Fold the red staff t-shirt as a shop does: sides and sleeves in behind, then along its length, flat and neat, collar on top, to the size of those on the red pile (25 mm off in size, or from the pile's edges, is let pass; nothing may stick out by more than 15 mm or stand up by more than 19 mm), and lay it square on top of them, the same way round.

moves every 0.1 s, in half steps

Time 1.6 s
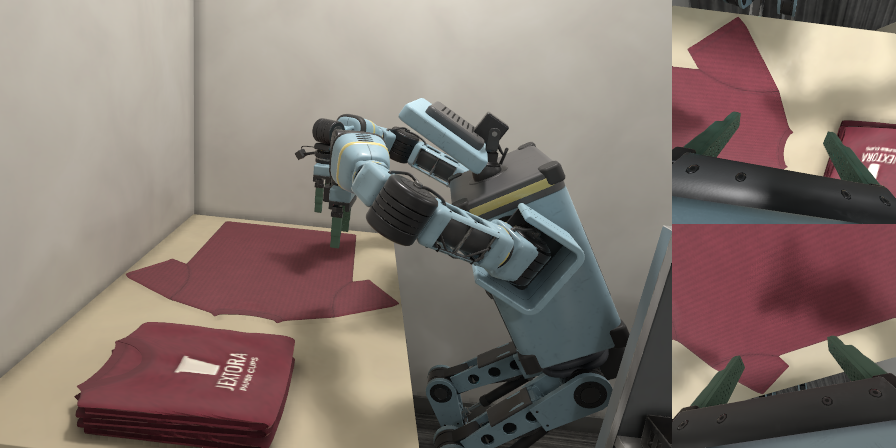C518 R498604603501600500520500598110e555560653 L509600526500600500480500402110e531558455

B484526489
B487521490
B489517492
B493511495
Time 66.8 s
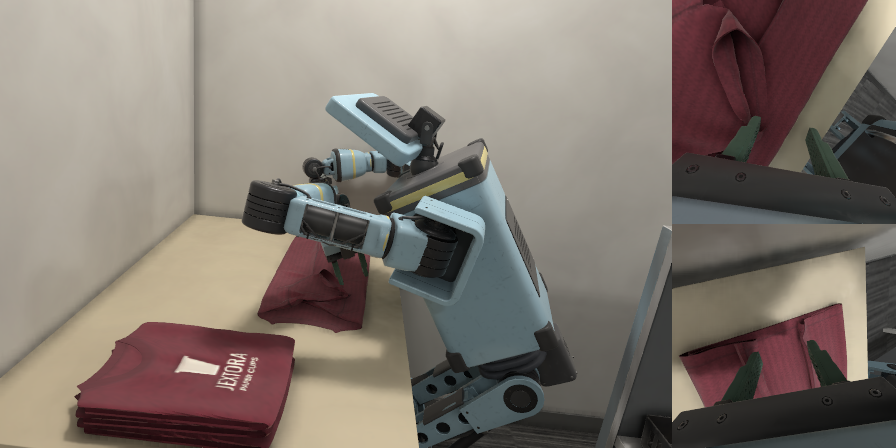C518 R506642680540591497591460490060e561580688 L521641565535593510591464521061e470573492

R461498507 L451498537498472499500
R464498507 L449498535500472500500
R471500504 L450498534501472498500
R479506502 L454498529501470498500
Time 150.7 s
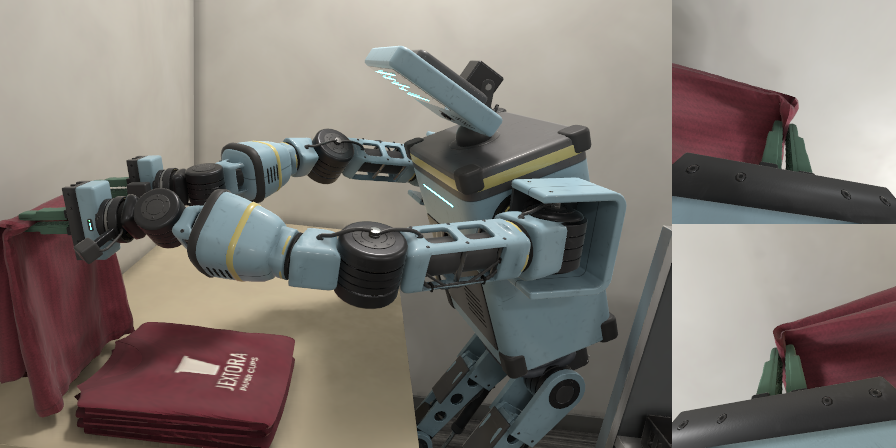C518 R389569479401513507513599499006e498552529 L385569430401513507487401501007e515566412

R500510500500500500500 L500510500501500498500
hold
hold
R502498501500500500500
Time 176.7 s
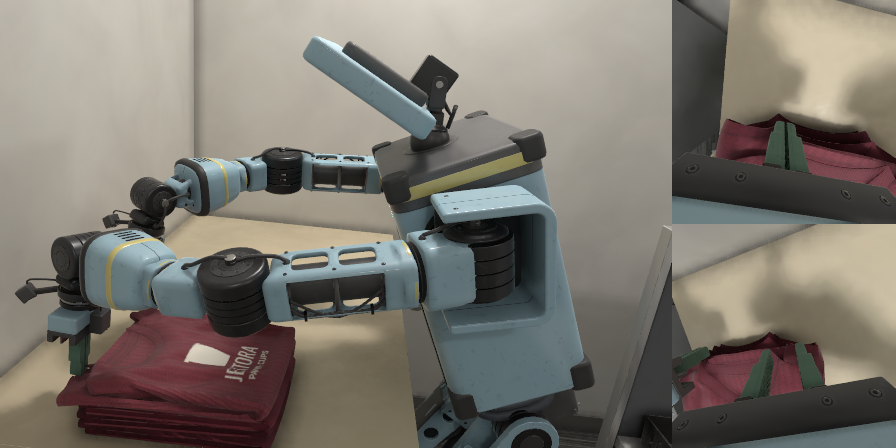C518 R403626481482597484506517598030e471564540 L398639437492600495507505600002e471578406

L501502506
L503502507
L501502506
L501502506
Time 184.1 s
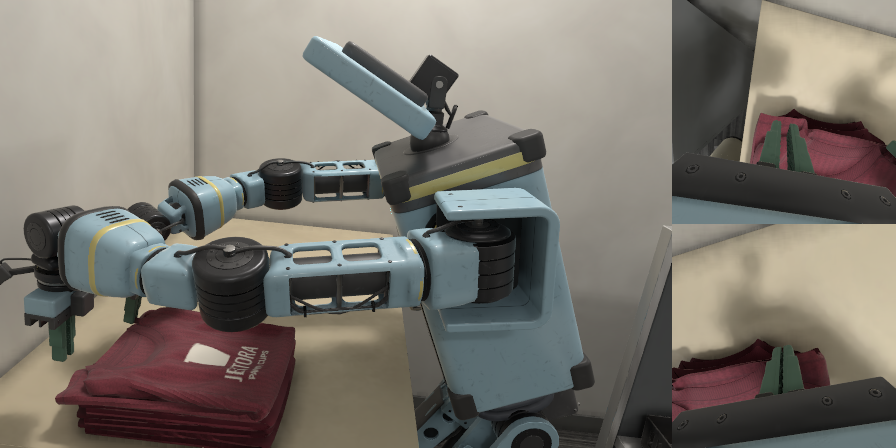C518 R403638480481598501508500600002e472569527 L397625428495600500508500600010e471571399

R495502489
R495502487
R496500485
R497500486
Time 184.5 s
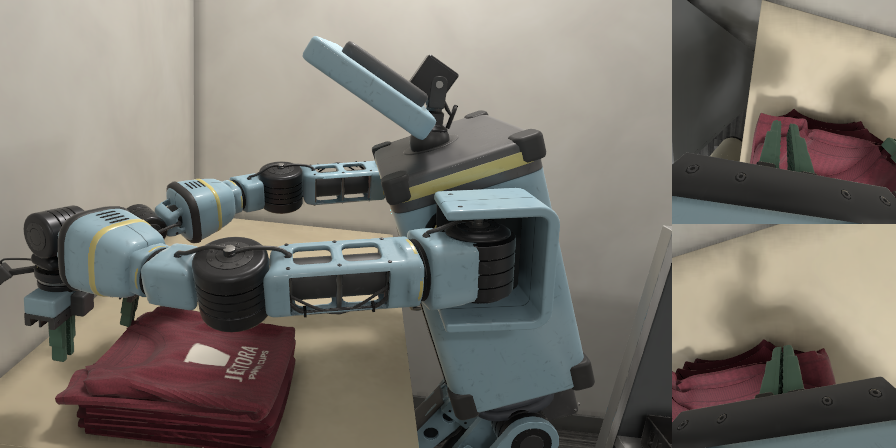C518 R402638477481598501508500600002e473570522 L397625428495600500508500600010e471571399

R498500489
R498502489
R498502492
hold
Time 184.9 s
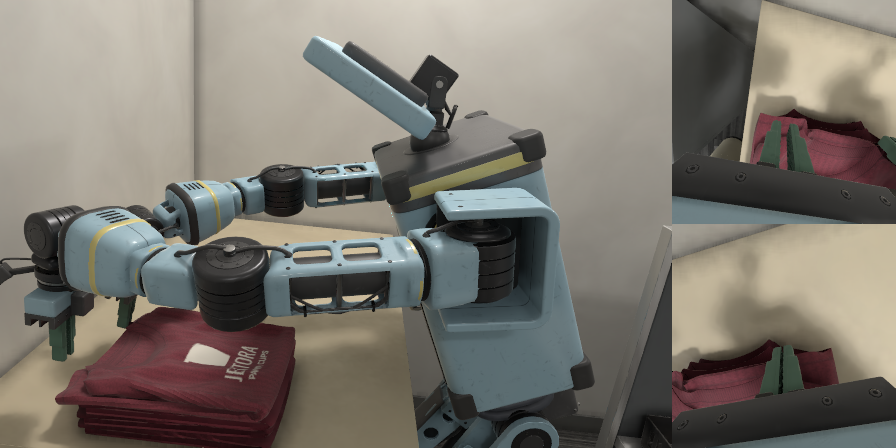C518 R401638476481598501508500600002e474570519 L397625428495600500508500600010e471571399

hold
hold
R502500497500500500510
R501500496500500500508
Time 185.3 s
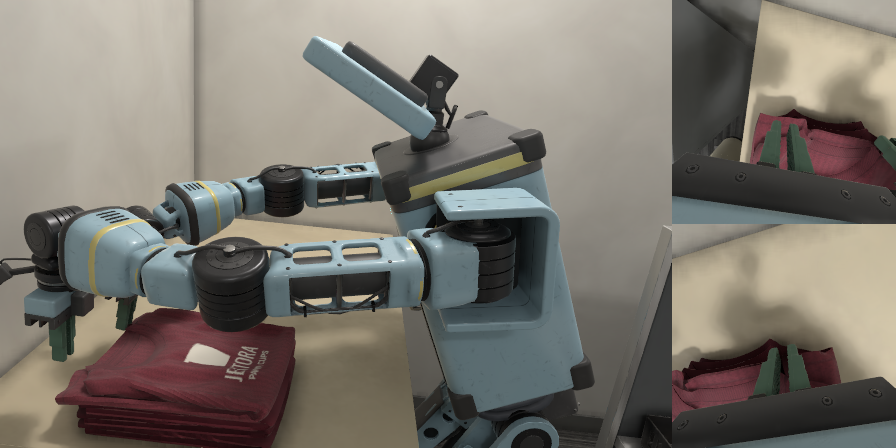C518 R402638475481598501508500600011e474570519 L397625428495600500508500600010e471571399

R497498501
R496498502500500500497
hold
R498500499500500500506
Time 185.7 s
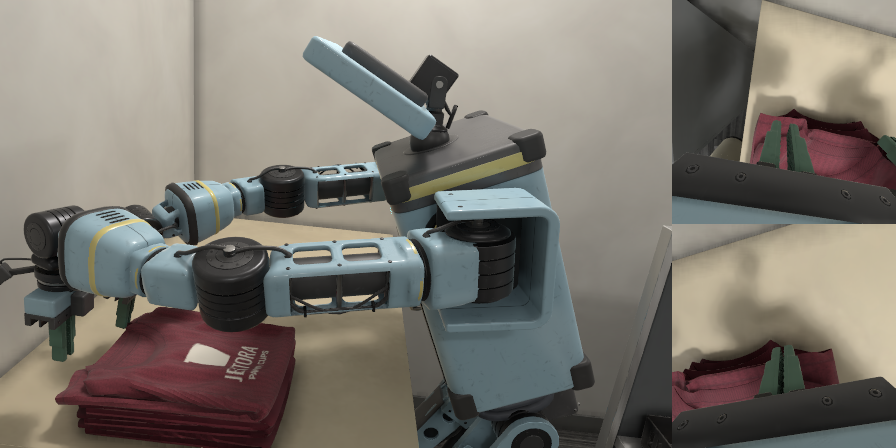C518 R401638475481598502508500600004e474570518 L397625428495600500508500600010e471571399

hold
R500500500
hold
hold
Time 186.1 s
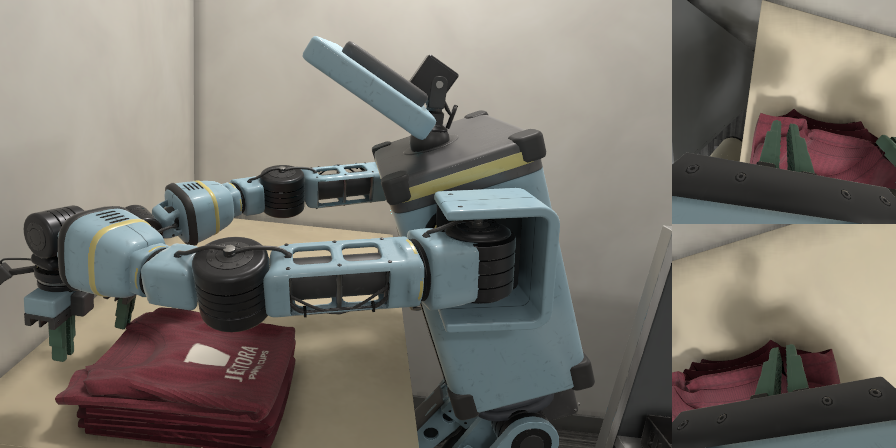C518 R401638475481598502508500600008e474570517 L397625428495600500508500600010e471571399

R500500500
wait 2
R490492500 L502498497
R484482501 L506494492
R493466500 L509488487
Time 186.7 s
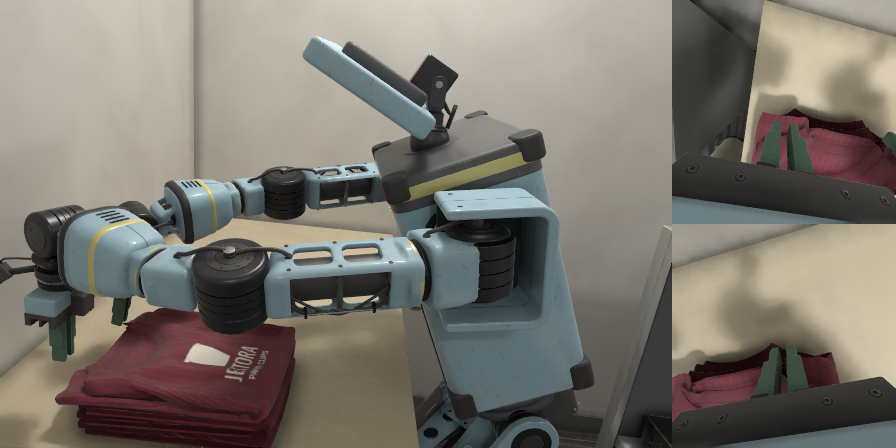C518 R399636475481598501508500600008e475570514 L397624427495600500508500600010e471571397

R501452503 L513484485
R504440508 L514480483501500498500
R512440508 L515480481
R519442508498500499500 L517480478
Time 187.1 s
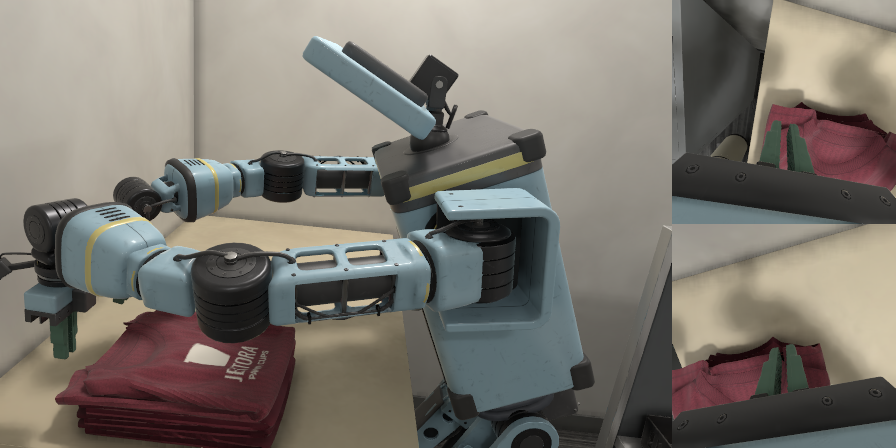C518 R401623477481598502508500600008e473563521 L400620423496600500508500600010e472570391

R525452510497498498500 L518482481
R534456514 L516480480
R545458516498500496500 L516480480499500497500
R554460517498500496500e501458566 L517480478
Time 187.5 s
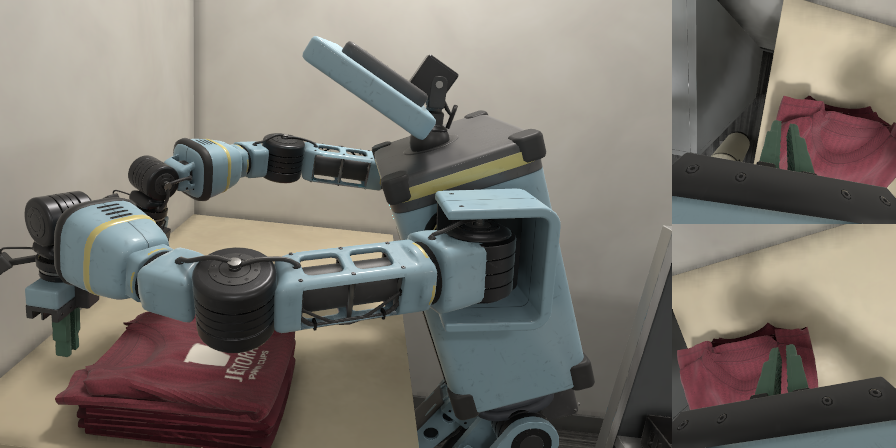C518 R409613480482598500507502600008e472555534 L404616419496600500508500600010e474569384

R559462516497500498500e504464568 L518482481
R565466518497500498500e507470568 L517480478
R567468519498500496500e510474563 L516480480
R570472519498500496500e512474557 L516480480
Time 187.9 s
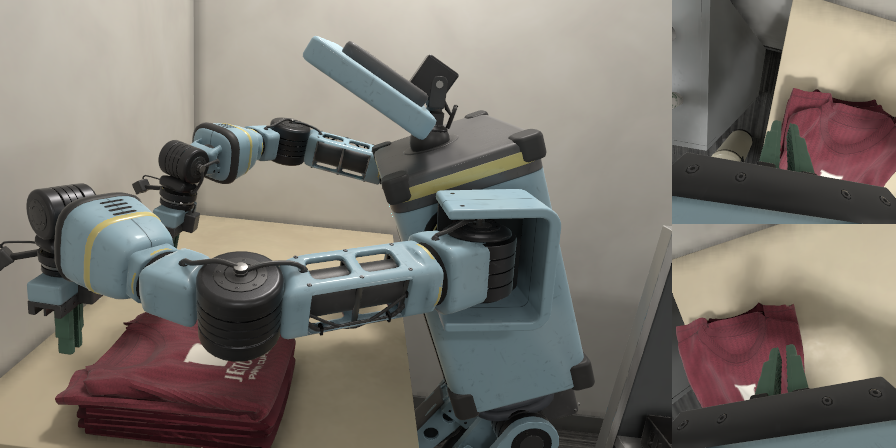C518 R423606484484599498507503600008e473548548 L408612414497600500508500600010e476568378

R569474516 L516480480499500497500
R569478516498500496500 L516478480
R567482515 L517480478
R564486513498500496500 L516480480
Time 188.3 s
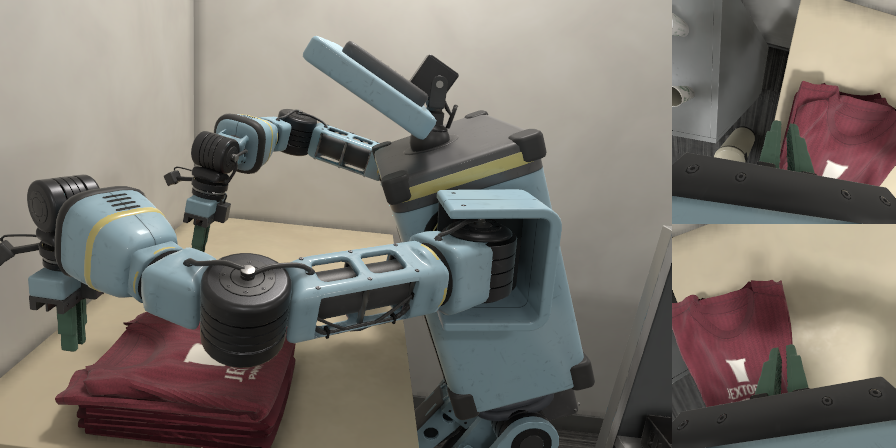C518 R438601487485599496507505600008e476544559 L411607410497600500507500600010e479567374

R563488511497498498500 L516480480501500498500
R563490511497498498500 L518482481
R563490511498500496500 L516480480
R565490511e513484523 L516480480
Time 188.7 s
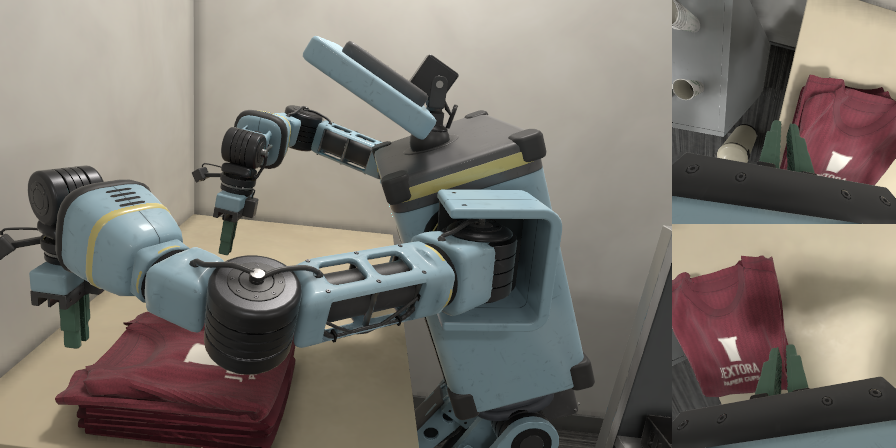C518 R451599490487599494507507600008e479542567 L415603405498600500508500600010e481565369

R565490511499500497500e514480522 L517480478499500497500
R565492511499500497500 L517480478
R566494509498500496500 L516478480
R566494509 L516480480e515478479
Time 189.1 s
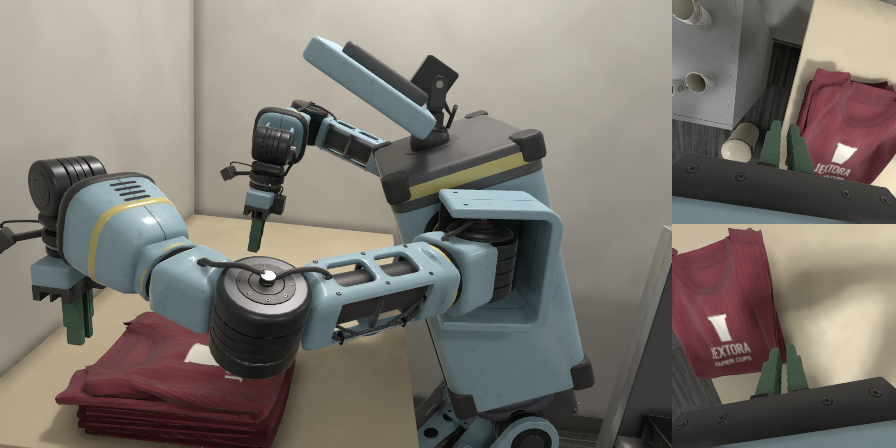C518 R464597492488599494507507599008e482539572 L418599401499600500507500600010e484564365

R566494506498500496500 L516482480e515476479
R563496507 L515482481e512482482
R557500505 L514486483499500497500e513486485
R544498503498500499500 L511486488e510484490
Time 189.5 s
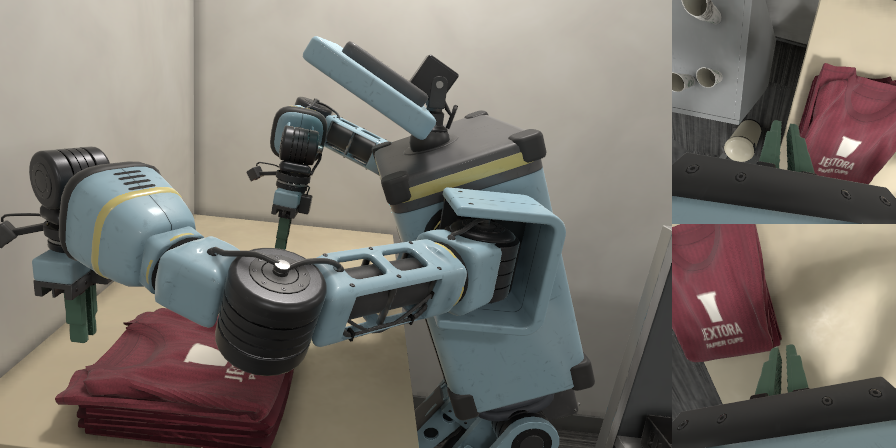C518 R478597493490599493507508599008e484537574 L422595397500600500507500600010e487559361

R530498502 L507490490e508486491
R518500502 L503496495
hold
hold
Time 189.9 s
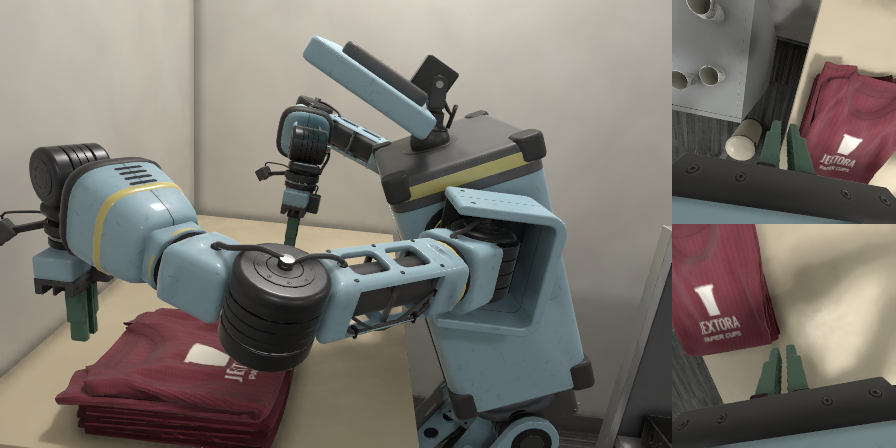C518 R482596494490599492508509599008e484537575 L423594396500600500507500600010e488557360

hold
hold
L504502512500500500526
L507504525
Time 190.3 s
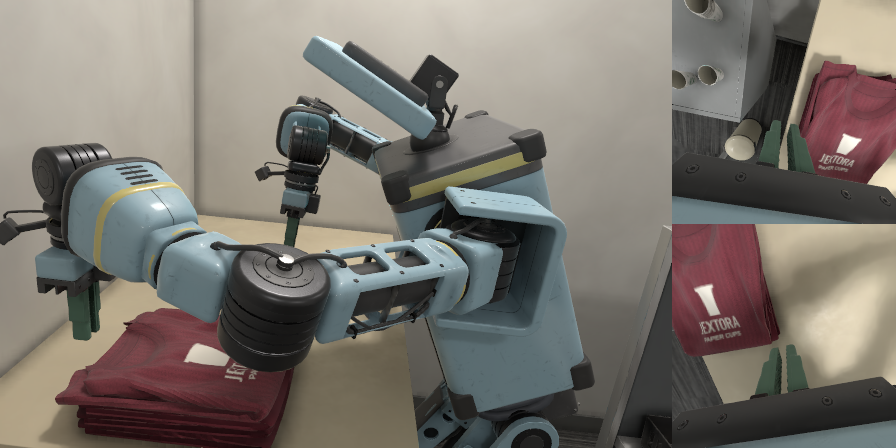C518 R482596494490599492508509599008e484537575 L423594397500600500507500600011e488557360

L512508540
L515510549
L519514557
L520516560
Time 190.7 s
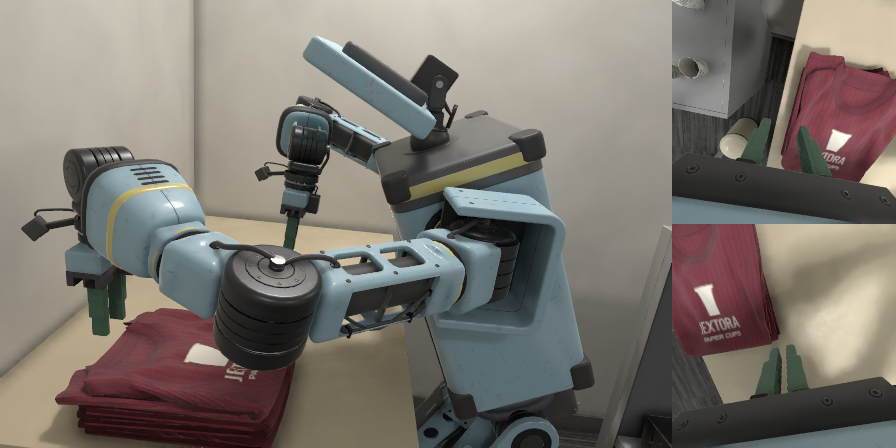C518 R482596494490599492508509599008e484537575 L427597409500600500507500600036e486559362

L519520561
L519524561
L518526558
L518528556
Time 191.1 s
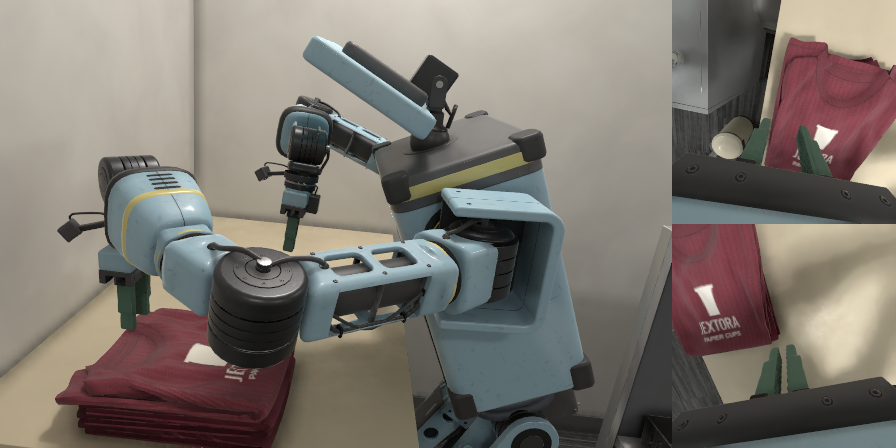C518 R482596494490599492508509599008e484537575 L431602421500600500507500600036e483561366

L517530553
L517532553
L515532552
L517534550
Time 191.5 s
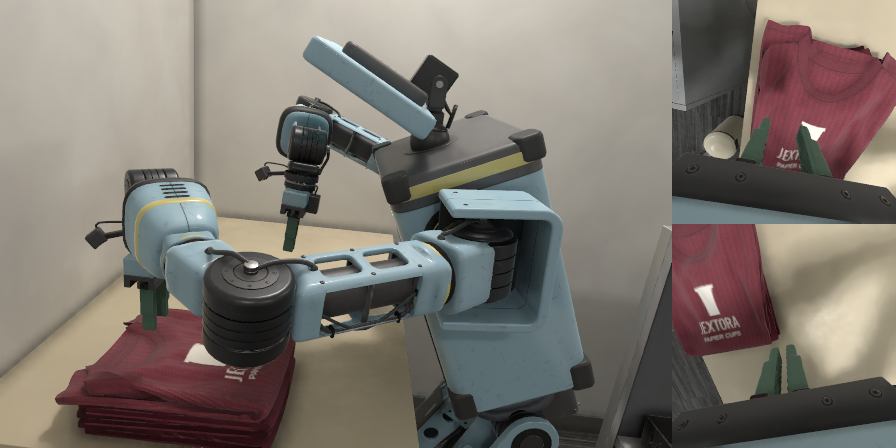C518 R482596494490599492508509599008e484537575 L434609433500600500507500600036e480565371

L516536547
L515536545
L514538543e489512524
L514538543
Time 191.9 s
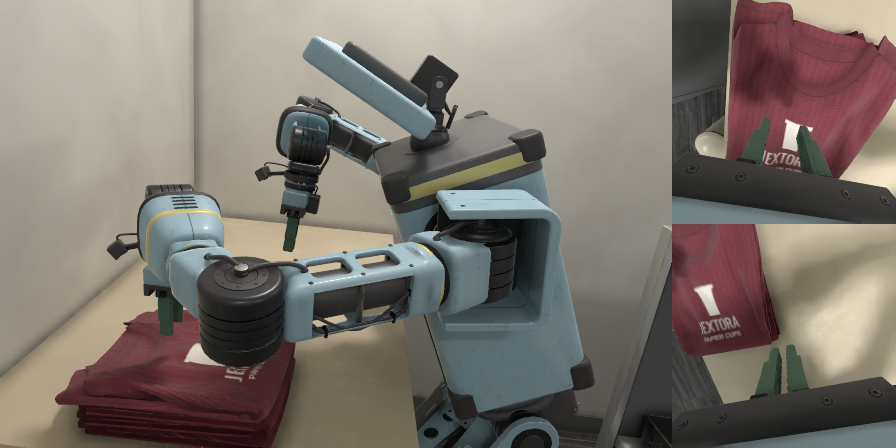C518 R482596494490599492508509599008e484537575 L437617442500600500507500600036e477568376

L514538543
L514544543
L511550537
L508554527
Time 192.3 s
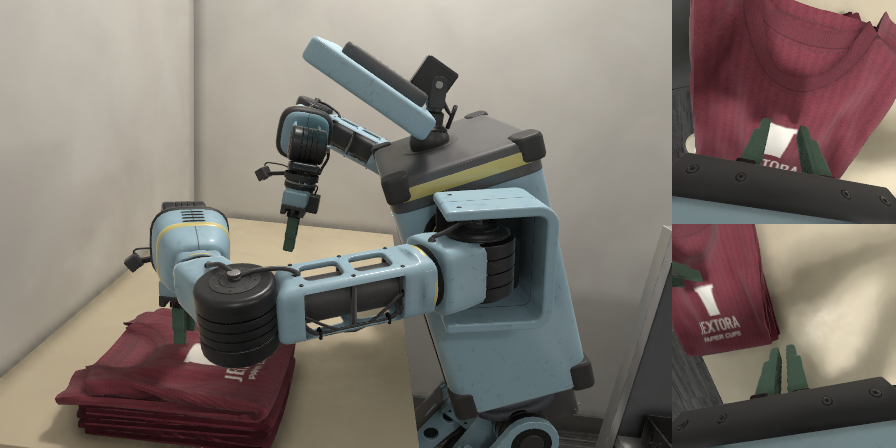C518 R482596494490599492508509599008e484537575 L440626451500600500507500600036e475573382

L504554512
L502550504
L500540500
L500528500
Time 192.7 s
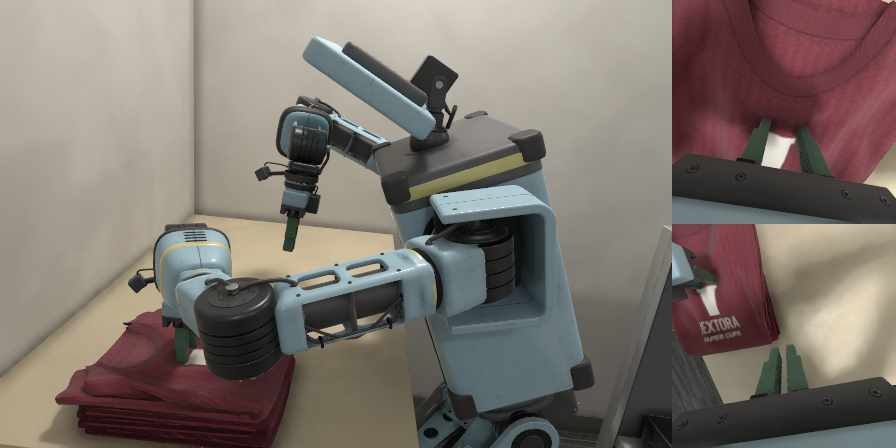C518 R482596494490599492508509599008e484537575 L440636452500600500507500600036e476578384

L500516500
hold
hold
hold
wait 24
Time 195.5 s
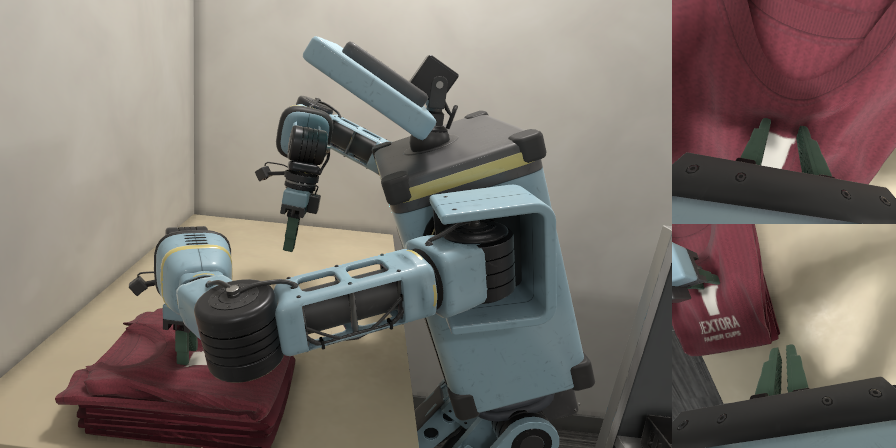C518 R482596494490599492508509599008e484537575 L441637452500600500507500600036e476579384

L498488499
L499472497
L498460496
L498456492
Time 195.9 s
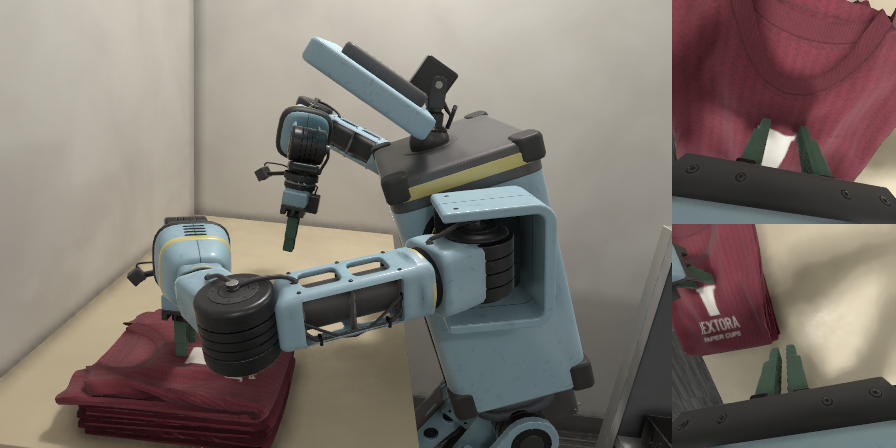C518 R482596494490599492508509599008e484537575 L440631452500600500507500600036e476577383

L492460473
L487470452
L486482447
L487492455
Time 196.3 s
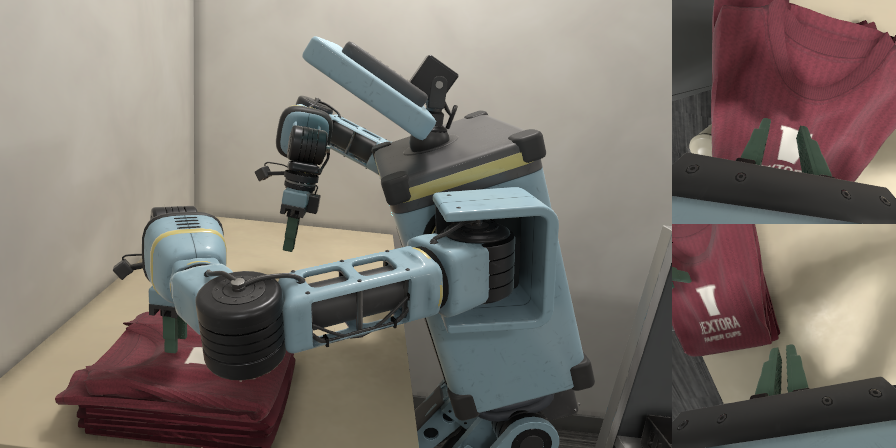C518 R482596494490599492508509599008e484537575 L438625442500600500507500600036e477573377

L491498474
hold
L500500500
hold
L499502502
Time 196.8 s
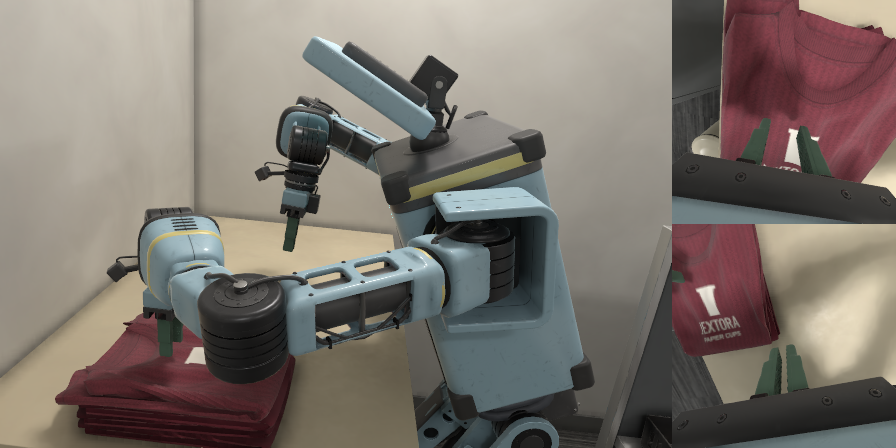C518 R482596494490599492508509599008e484537575 L437625440500600500507500600036e478573375

L491508513
L483516525
L479518531
L480520530
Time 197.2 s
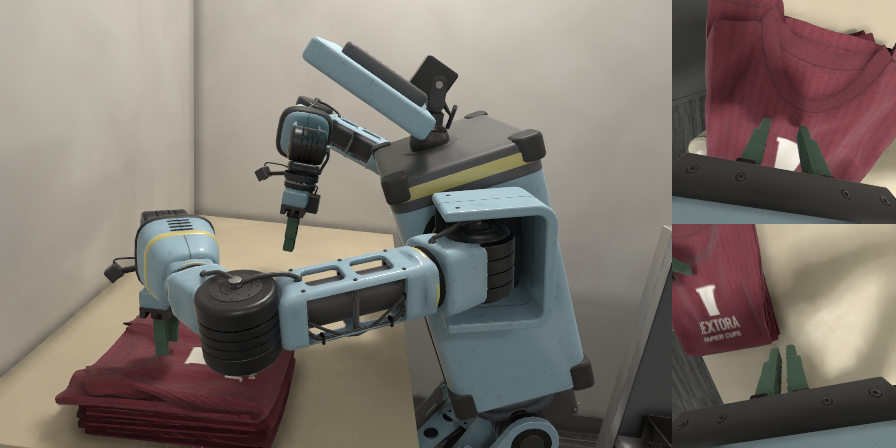C518 R482596494490599492508509599008e484537575 L433628445500600500507500600036e476574380

L488532518
L495542507
L500542500
L500532500
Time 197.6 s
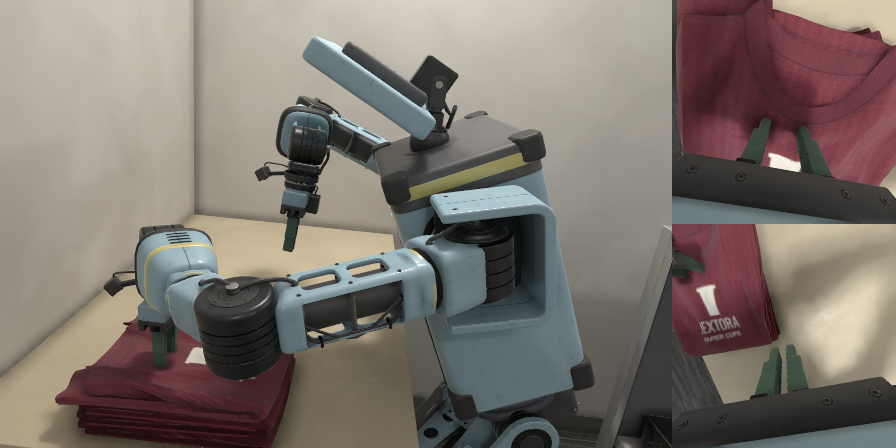C518 R482596494490599492508509599008e484537575 L432636447500600500507500600036e476578383

L500518500
L500504500
L500490500
L500476500
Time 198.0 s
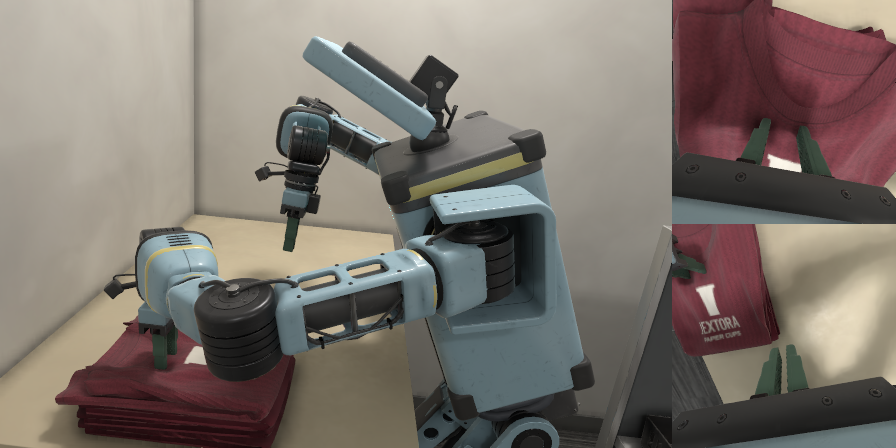C518 R482596494490599492508509599008e484537575 L432636447500600500508500600036e476578383

L500462500
R500500500 L502458504
L507472532
L515490563e485490543
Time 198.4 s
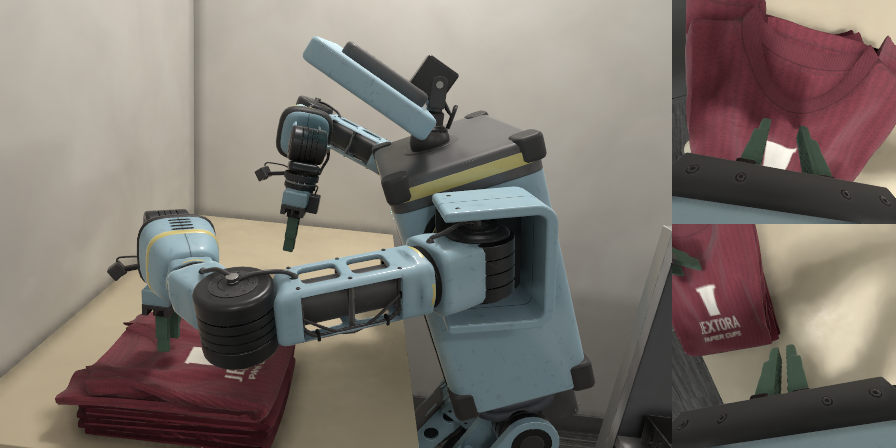C518 R482596493490599492508509599008e484537575 L433629451500600500508500600036e475575385

L517500577
L517504575
L513522545
L504538515
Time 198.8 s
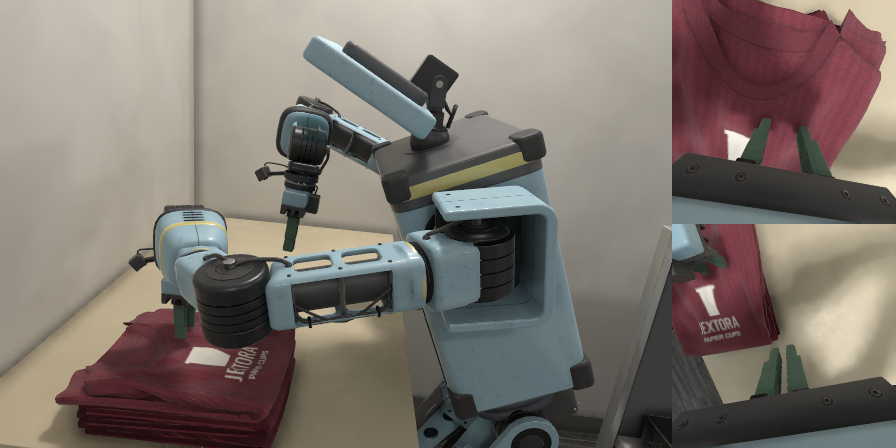C518 R482596494490599492508509599008e484537575 L436632464500600500507500600036e472575395

L500540500
L500532500
L500518500
L500506500
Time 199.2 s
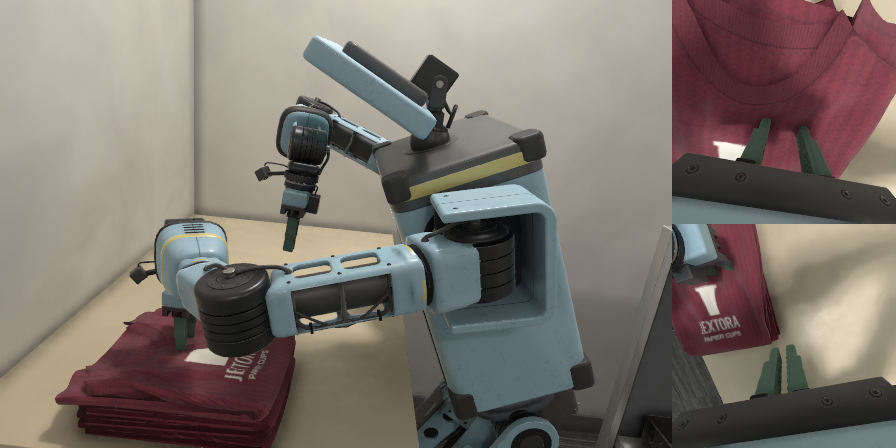C518 R482596494490599492508509599008e484537575 L436637464500600500507500600036e472579396

L498490499
L498476499
L500462500
L506458499
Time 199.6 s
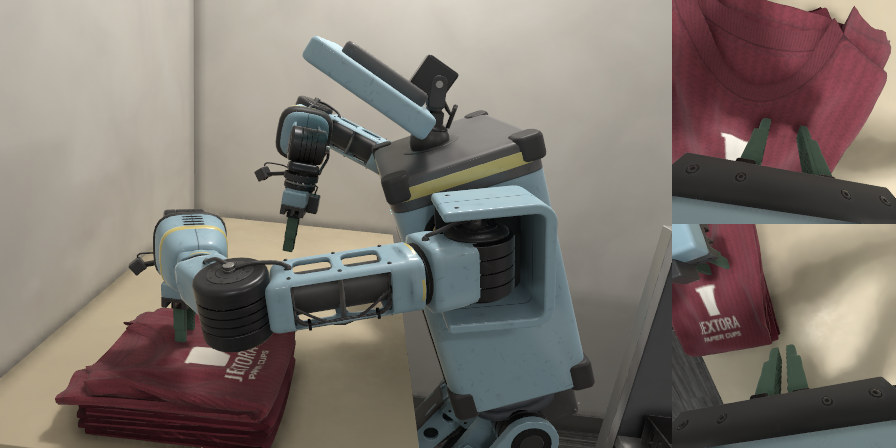C518 R482596494490599492508509599008e484537575 L436631464500600500507500600036e472577395

L530472492
L557490484
L569500477
L567504480
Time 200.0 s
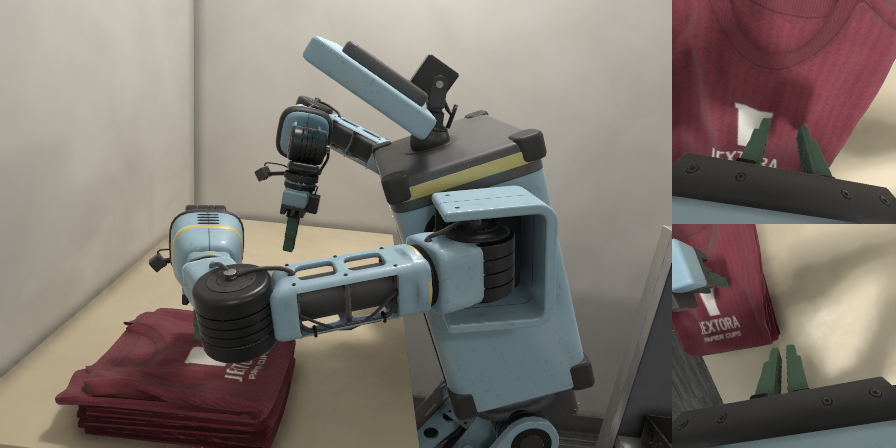C518 R482596494490599492508509599008e484537575 L446629461500600500507500600036e474576389

L541522489
L514538497
L500540500
L498532499
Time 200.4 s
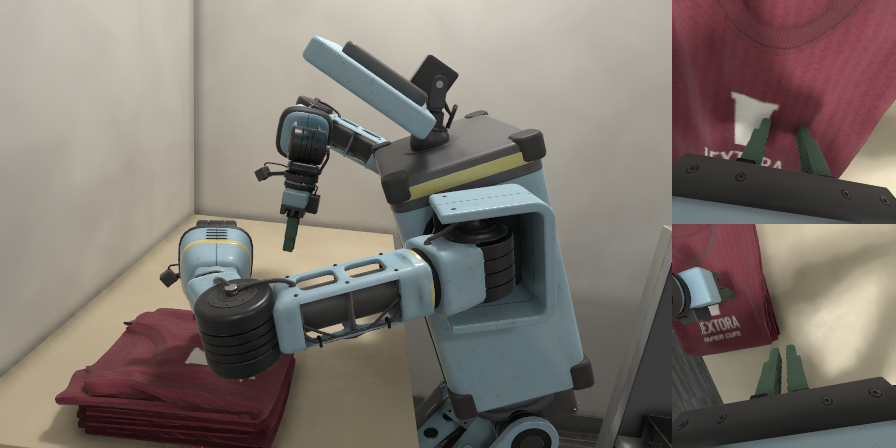C518 R482596494490599492508509599008e484537575 L452635459500600500507500600036e475580386

L500518500
L500506500
L500490500
L500476500
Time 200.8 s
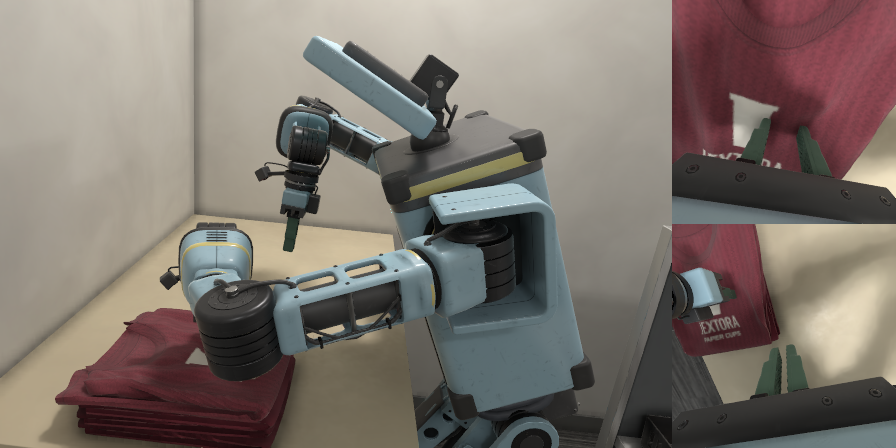C518 R482596494490599492508509599008e484537575 L452636459500600500507500600036e475580386

L500464500
L501458496
L497472476
L494490455
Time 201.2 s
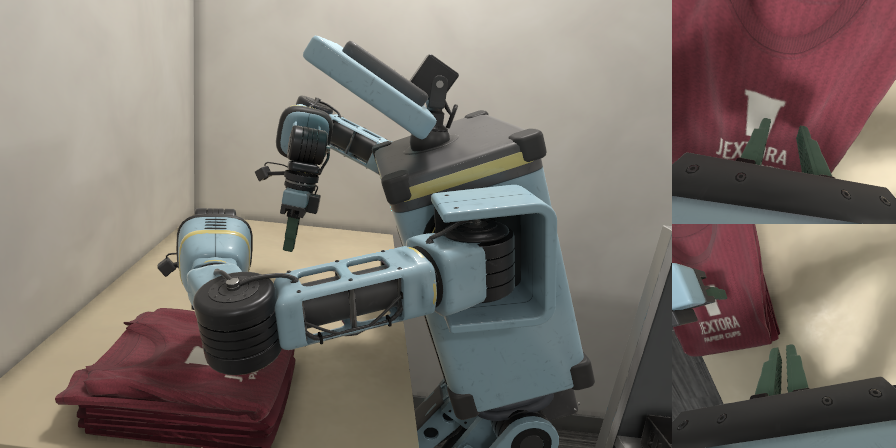C518 R482596494490599492508509599008e484537575 L451629456500600500507500600036e475577384

L494500442
L495500441
L494500442e521490451
L495500448
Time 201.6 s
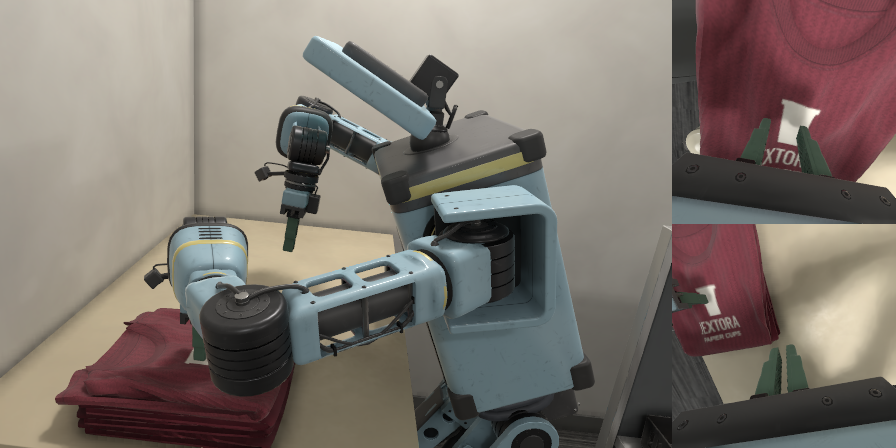C518 R482596494490599492508509599008e484537575 L450629443500600500507500600036e480576374

L497500466
hold
hold
hold
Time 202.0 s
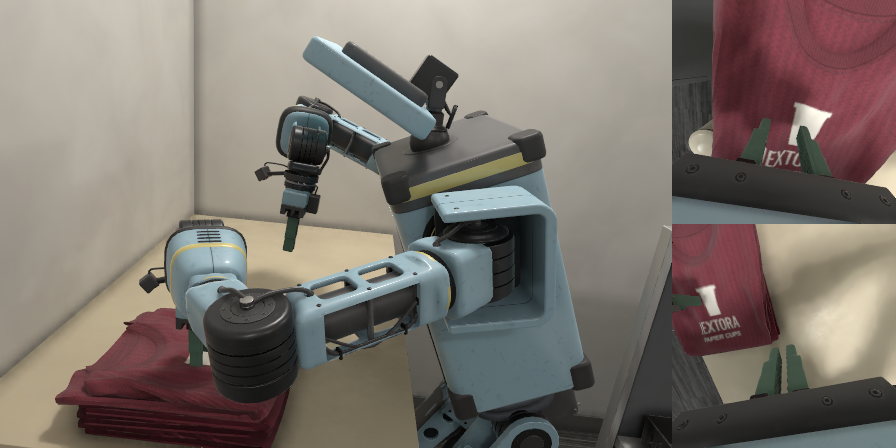C518 R482596494490599492508509599008e484537575 L450629441500600500508500600036e481575370

hold
L500520500
L500540500
L500544500
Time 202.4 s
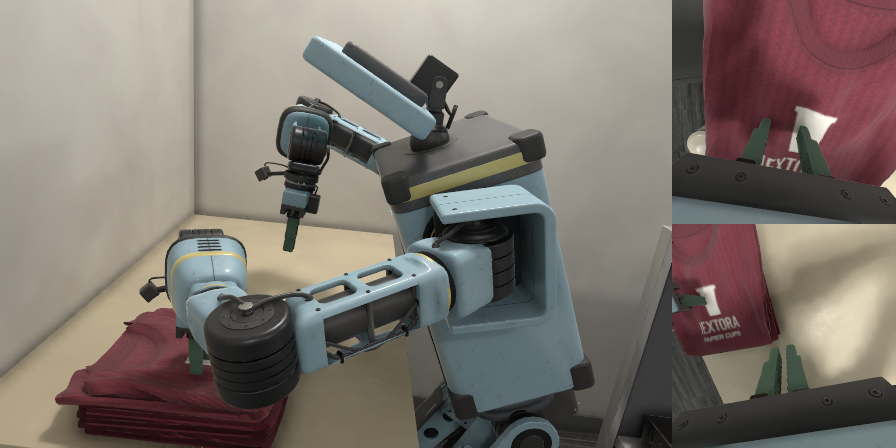C518 R482596494490599492508509599008e484537575 L450634441500600500508500600036e482577371

L500532500
L498518499
L500506500
L500490500
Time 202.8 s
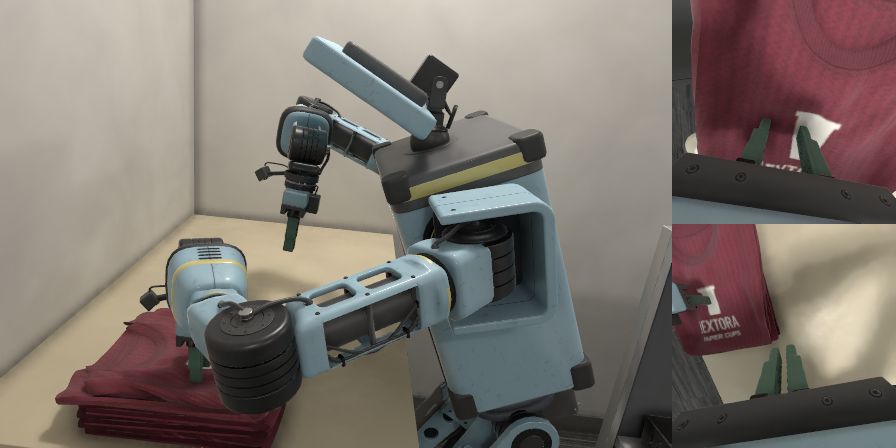C518 R482596494490599492508509599008e484537575 L450637441500600500508500600036e482579371

L500476500
L500462500
L506458499
L531472494
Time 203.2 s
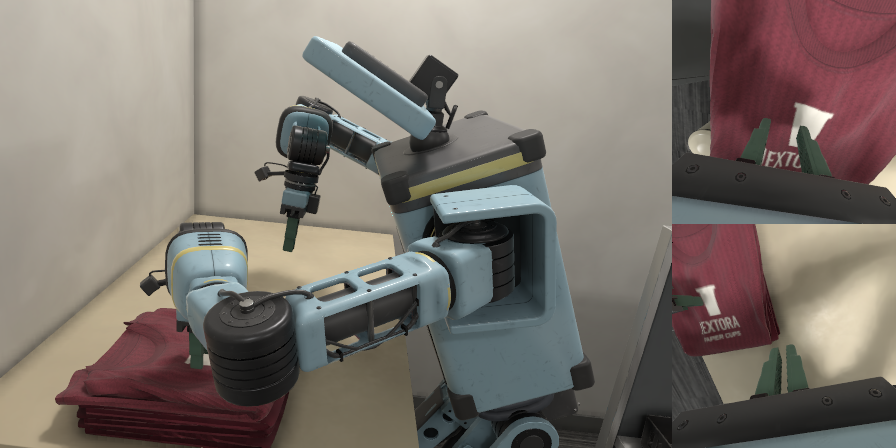C518 R482596494490599492508509599008e484537575 L451629440500600500507500600036e482576370

L560492487
L572500484
L575500483
L573500485e521496469
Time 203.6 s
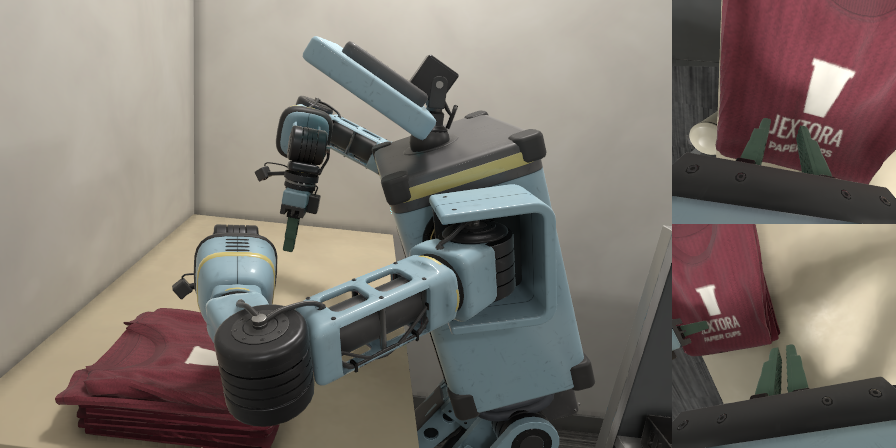C518 R482596494490599492508509599008e484537575 L466629437500600500507500600036e486576364

L571504485
L543522491
L515542496
L500544500
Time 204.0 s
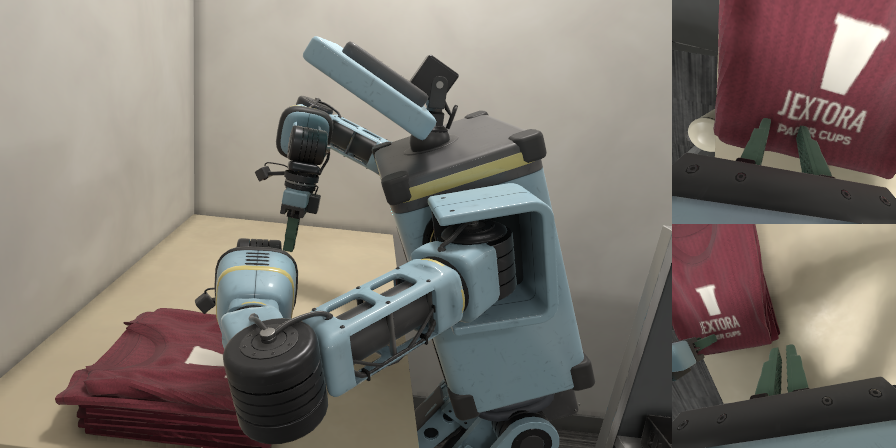C518 R482596494490599492508509599008e484537575 L474635435500600500507500600036e489578360

L499534502
L499520502
L500506500
L500492500
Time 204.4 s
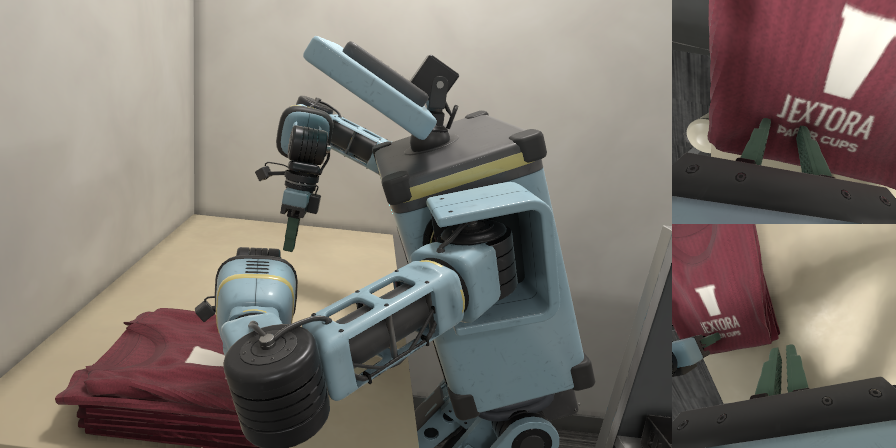C518 R482596494490599492508509599008e484537575 L474637435500600500507500600036e490580360

L500478500
L500462500
L500454500
L500468500
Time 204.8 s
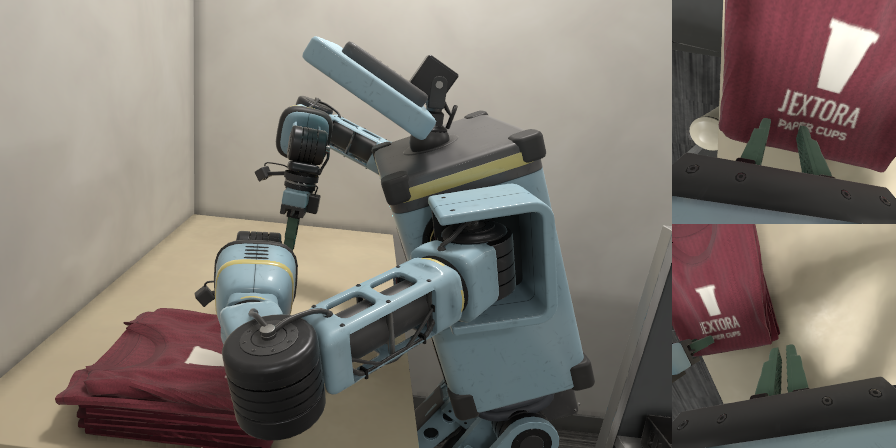C518 R482596494490599492508509599008e484537575 L474629435500600500507500600036e489577360

hold
hold
hold
L514500522
L527498543e475502534
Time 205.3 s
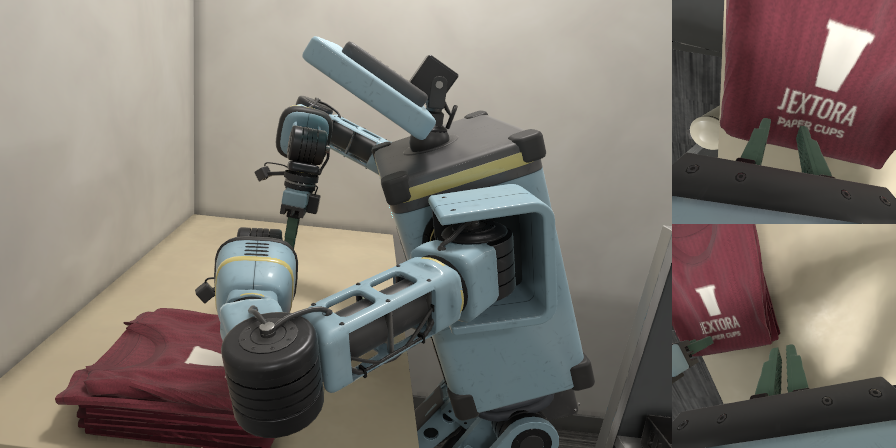C518 R482596494490599492508509599008e484537575 L475629437500600500507500600036e488577361

L533498551e471502543
L533498551e471506546
L535500551e472508548
L533504547
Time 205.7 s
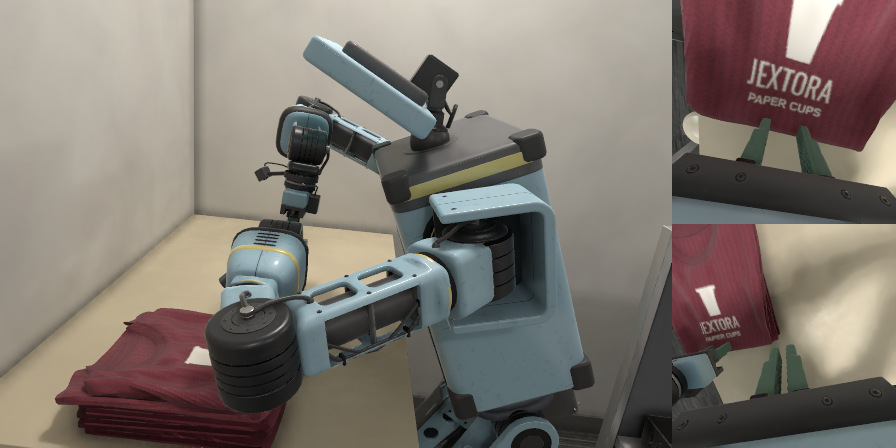C518 R482596494490599492508509599008e484537575 L482629448500600500507500600036e482578371

L518520530
L506542509
L500546500
L498536499
